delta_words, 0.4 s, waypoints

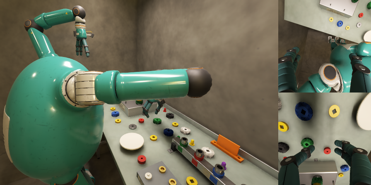R 89 378 721, -9 99 12, -86 -1 -51, 52, tips 0 -35 145, 12 34 147, -12 34 146. L -359 62 903, 0 100 0, 66 0 -75, 126, tips 0 75 145, 12 -74 147, -12 -74 147. Base. Camera 489, 1 33 94, 100 -3 0

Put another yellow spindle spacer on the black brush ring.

R right 10 down 61 near 95 tipnear 7 cw 18 tipright 4 open 1t500499500i500500499m500500500 L right 0 tipaway 0 B500500500
